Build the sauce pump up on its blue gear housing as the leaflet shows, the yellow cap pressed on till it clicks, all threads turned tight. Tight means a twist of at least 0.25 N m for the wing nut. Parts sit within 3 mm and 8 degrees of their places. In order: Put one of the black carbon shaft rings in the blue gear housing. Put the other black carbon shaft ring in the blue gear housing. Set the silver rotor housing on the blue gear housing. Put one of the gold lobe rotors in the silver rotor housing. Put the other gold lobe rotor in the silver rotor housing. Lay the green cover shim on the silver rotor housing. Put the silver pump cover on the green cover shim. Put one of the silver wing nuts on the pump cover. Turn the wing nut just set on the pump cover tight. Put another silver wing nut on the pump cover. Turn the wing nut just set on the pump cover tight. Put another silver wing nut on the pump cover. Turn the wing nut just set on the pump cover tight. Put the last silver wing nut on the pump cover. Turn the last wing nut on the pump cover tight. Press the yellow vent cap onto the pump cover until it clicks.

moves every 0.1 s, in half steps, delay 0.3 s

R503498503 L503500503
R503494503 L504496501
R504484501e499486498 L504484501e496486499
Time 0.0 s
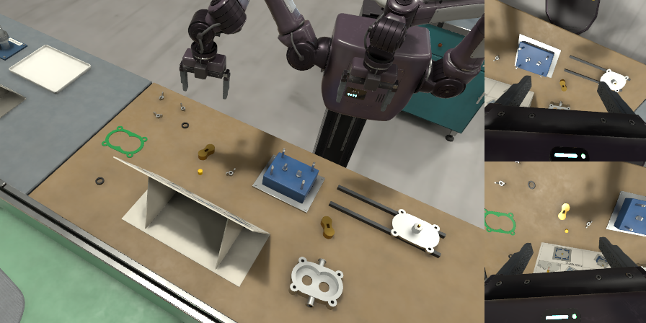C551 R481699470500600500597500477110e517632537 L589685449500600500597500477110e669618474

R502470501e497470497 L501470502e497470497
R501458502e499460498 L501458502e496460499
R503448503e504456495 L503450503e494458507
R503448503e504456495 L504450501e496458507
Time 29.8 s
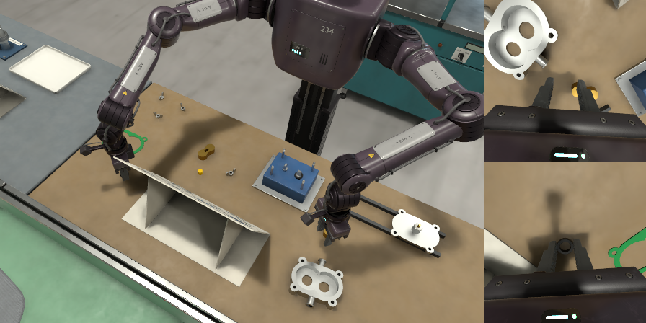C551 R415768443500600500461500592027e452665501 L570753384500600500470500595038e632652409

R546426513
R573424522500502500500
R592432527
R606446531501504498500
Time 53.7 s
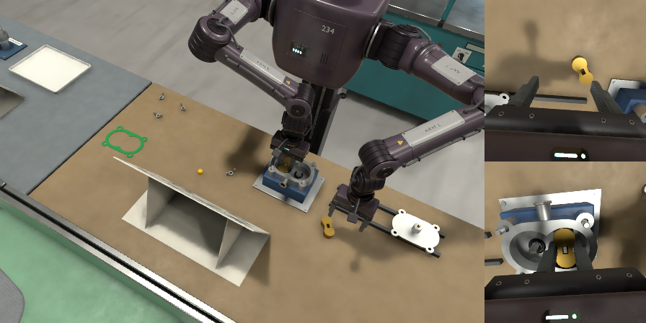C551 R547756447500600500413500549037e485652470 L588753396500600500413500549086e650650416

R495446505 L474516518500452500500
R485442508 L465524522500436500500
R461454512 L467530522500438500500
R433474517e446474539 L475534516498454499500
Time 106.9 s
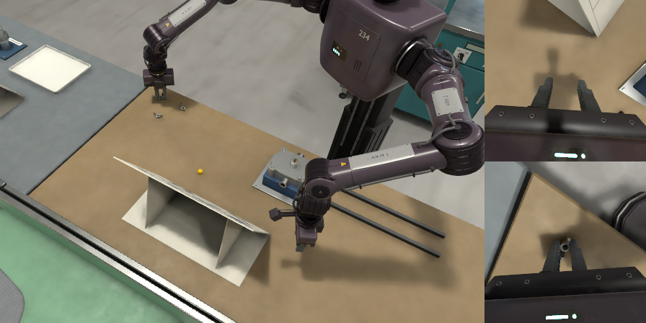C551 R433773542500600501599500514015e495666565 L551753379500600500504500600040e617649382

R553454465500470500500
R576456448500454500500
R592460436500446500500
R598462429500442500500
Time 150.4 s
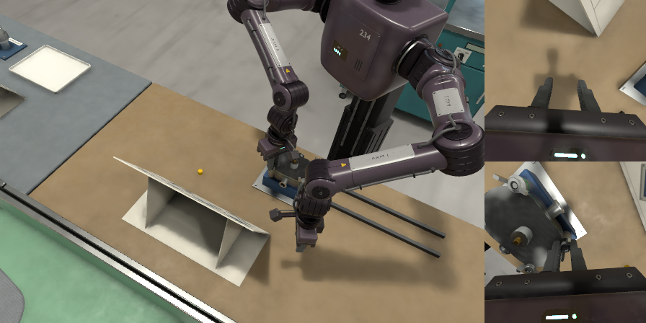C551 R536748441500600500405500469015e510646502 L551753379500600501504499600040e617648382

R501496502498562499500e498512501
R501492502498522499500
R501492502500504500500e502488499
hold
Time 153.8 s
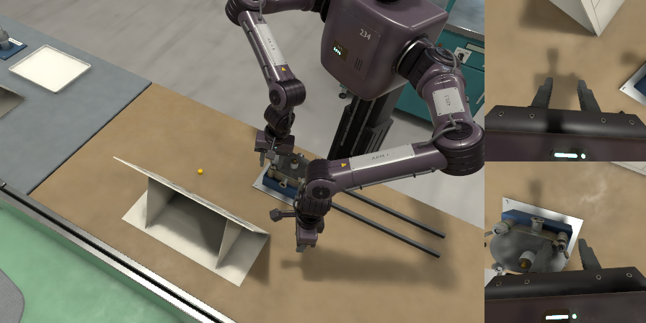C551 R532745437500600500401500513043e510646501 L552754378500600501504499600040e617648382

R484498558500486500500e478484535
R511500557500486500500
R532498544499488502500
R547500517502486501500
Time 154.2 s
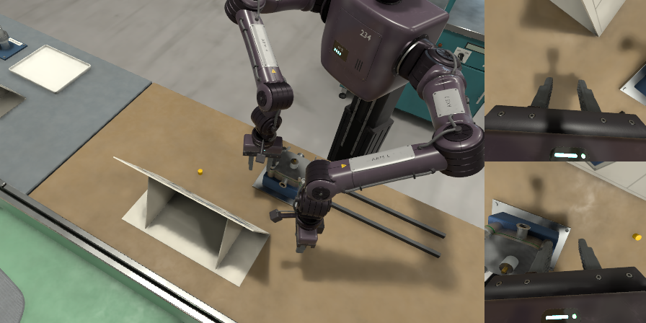C551 R524745440501600500400501503043e506644507 L551754378500600501504499600040e617648382

R550500491502486501500
R541500464500486500500
R523498446501486498500
R497498443499486498500
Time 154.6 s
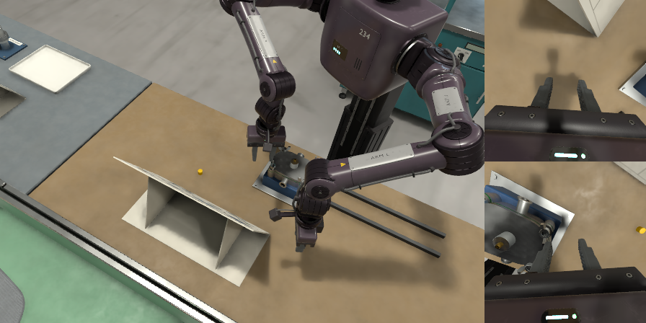C551 R530745446500600500400500493042e507643507 L551753379500600500504500600040e617648382

R473498455498488499500
R457500482498488499500
R450498507498488499500
R459498535498488501500
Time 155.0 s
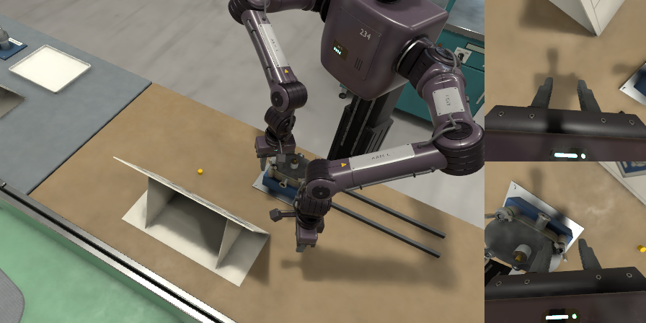C551 R532745435500600501402501483043e513644499 L552754378500600501504499600040e617648382

R479500554499488502500
R506500555500486500500
R528498543500486500500
R547498519500486500500
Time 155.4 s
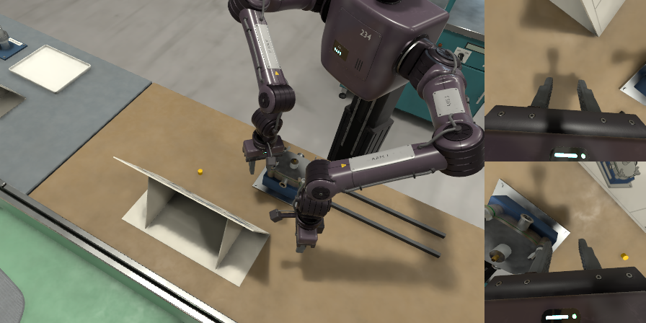C551 R524746438500600500404500473043e508642505 L551754378500600501504499600040e617648382

R554500494502488501500
R548500468502486499500
R533498449501486498500
R507498444498486499500
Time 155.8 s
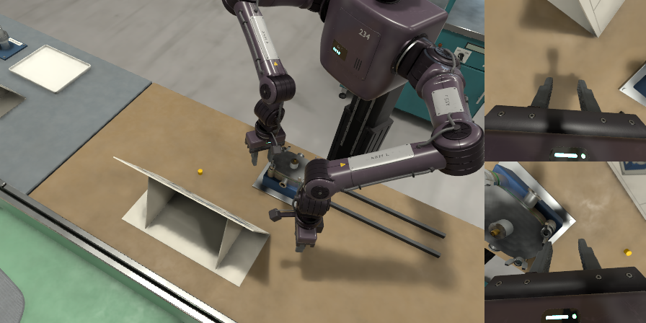C551 R531746443500600500407500463043e508641505 L551754379500600501504499600040e617648382

R479500455498488499500
R460500481498488499500
R448498507498488499500
R456498533498488499500
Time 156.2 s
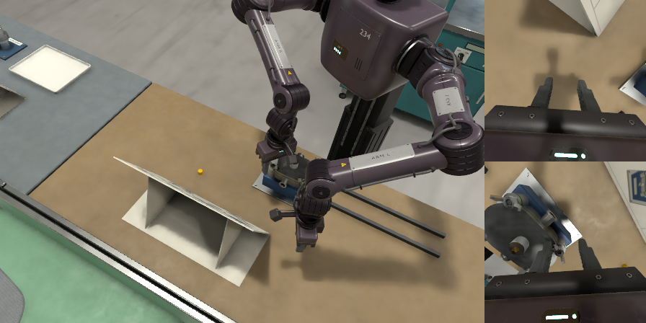C551 R533746433500600501412500453043e515642497 L552754378500600501504499600040e617648382

R472498550498488499500
R498498553500486500500
R528498543500486500500e494486515
R549500519500488500500
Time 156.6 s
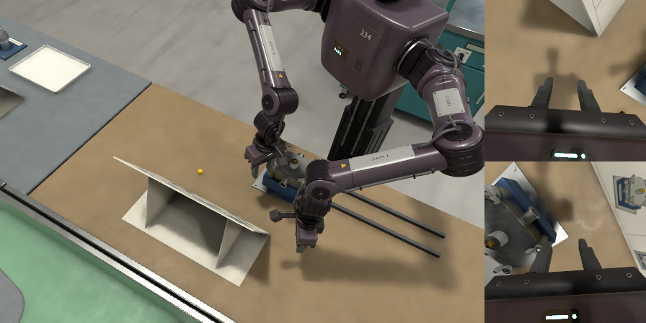C551 R525746436501600500416500446043e511641503 L551754378500600501504499600040e617648382

R555500496502486501500
R547500473502486501500
R534500459501488498500
R520502481499492498500
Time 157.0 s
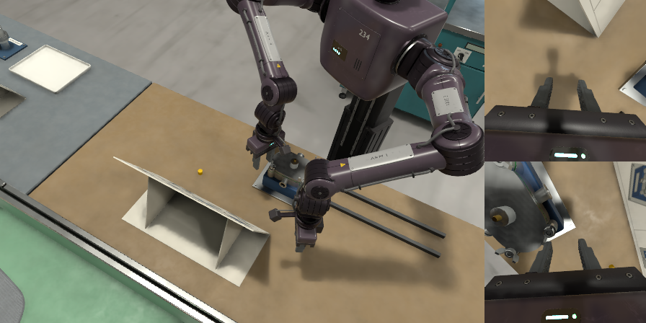C551 R530746442500600500421500438043e511638503 L551754379500600501504499600040e617648382

R505506514
R497508526
R496508524
R500506515
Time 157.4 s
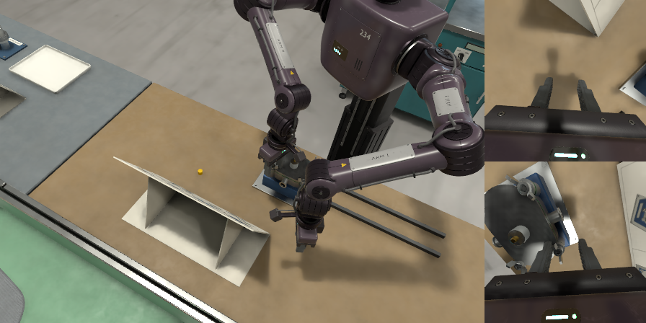C551 R536747437500600501426500432043e514639499 L552754378500600501504499600040e617648382

hold
hold
hold
R502498507500514500500
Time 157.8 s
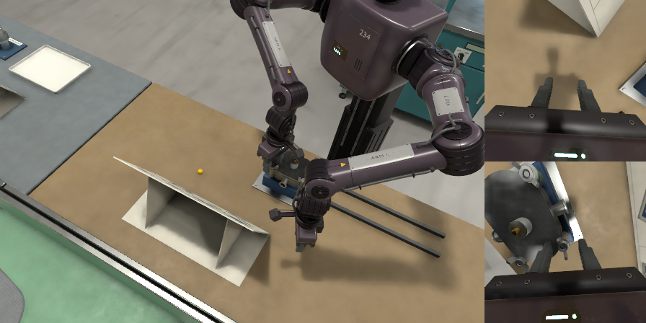C551 R535748441500600500426500432043e513640501 L551753379500600500505500600040e617648382

R501498511500526500460
R501498511500520500460
R501498504498508501460
R501498502
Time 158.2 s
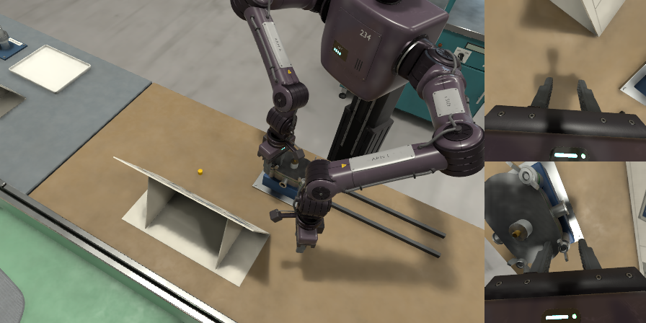C551 R536748441500600500422500438043e512641501 L552754378500600501504499600040e617648382

R501498502500500500466
hold
hold
hold
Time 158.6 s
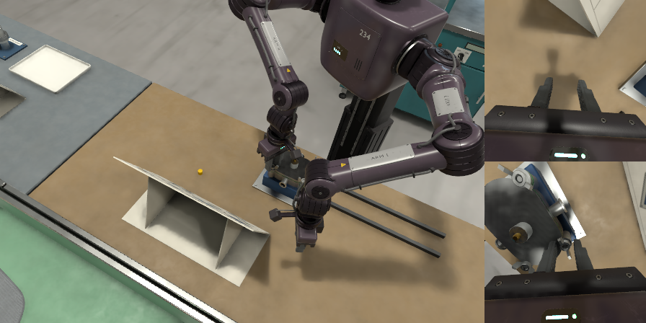C551 R536748441500600500418500443016e511641502 L552754378500600501504499600040e617648382

R501498502500506500500
R501498502500540500500
R501500502500578500500
R501498502500596500500
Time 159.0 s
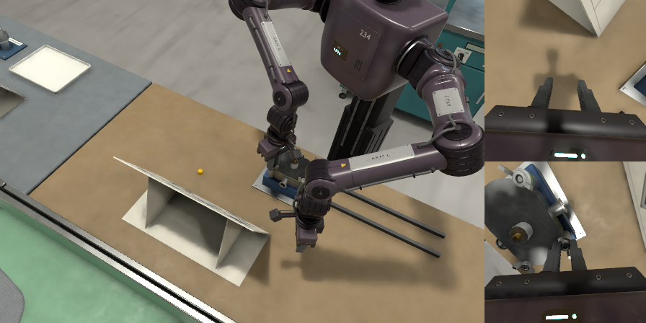C551 R536748441500600500415500448015e511641502 L552754378500600501504499600040e617648382

R501498502500600500500
R501498502498598499500
R501498502498598499500
R501498502500598500500e498512499
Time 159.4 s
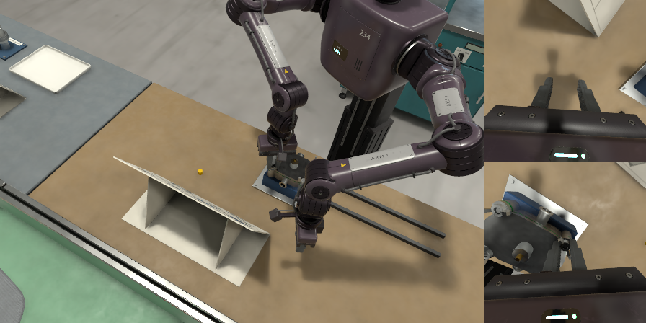C551 R536748441500600500400500507015e509647503 L551754378500600501504499600040e617648382

R501498502500592500500e504500495
R501500502500558500500
R501500502500524500500
hold
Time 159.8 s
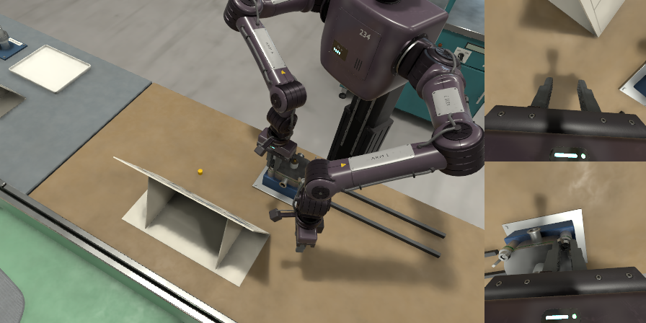C551 R536748441500600500432500574015e508650504 L552754378500600501504499600040e617648382

hold
R501500502500504500525
hold
hold
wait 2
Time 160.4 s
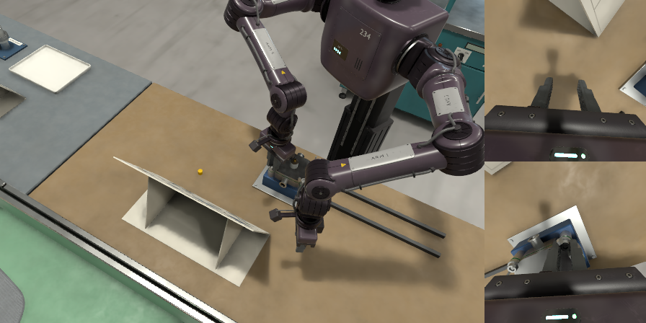C551 R536748441500600500436500577016e508651504 L552754378500600501504499600040e617648382

R499498504
R499494504
R499472504e501476502
R495454505e505450505
